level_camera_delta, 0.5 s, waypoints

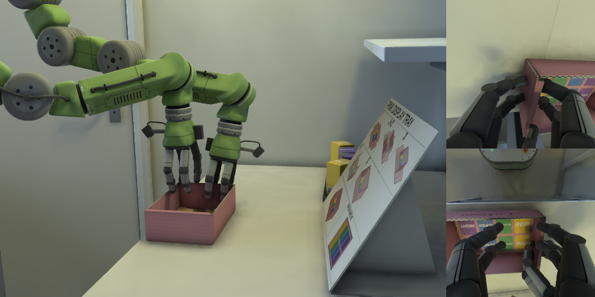R -97 326 1149, 4 100 3, 22 -4 97, 55, tips 19 -36 147, 18 35 146, -18 36 146, -18 -36 146. L -21 372 1186, -19 97 -13, -17 -16 -97, 3, tips 18 23 144, 18 4 141, -18 3 144, -18 22 144. Base. Camera 405, -1 21 98, 100 2 0

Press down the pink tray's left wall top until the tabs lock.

R500514500500500500503t500500500i500502501m500500501r500500501 L499501500500500501497t500479491i501526480m501534471r501464481 B500500500
